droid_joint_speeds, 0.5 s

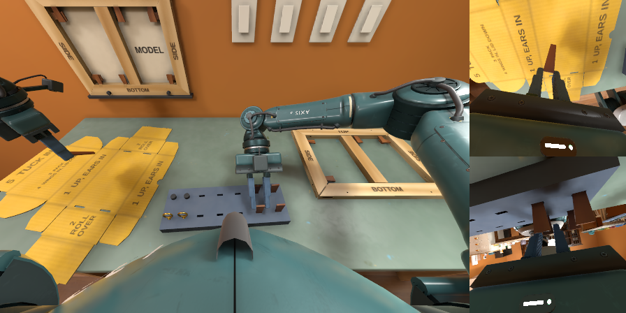R joints 93 20 -109 93 -39 95 63, 286 -61 858, -81 -5 -59, 6 -100 0, 23. L joints 130 82 -119 107 -81 99 -6, 381 428 936, 0 0 -100, -50 -87 0, 19. Torso joints 289. Base. Head 0 47. Camera 109 0 1216, 68 0 -73, 0 -100 0

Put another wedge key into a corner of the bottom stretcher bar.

[0.06, 0.02, 0.04, 0.03, 0.05, 0.04, 0.04, 1.00, 0.00, 0.00, 0.00, 0.00, 0.00, 0.00, 0.00, 1.00, 0.000, 0.000, 0.000, 0.000, 0.00, 0.00]
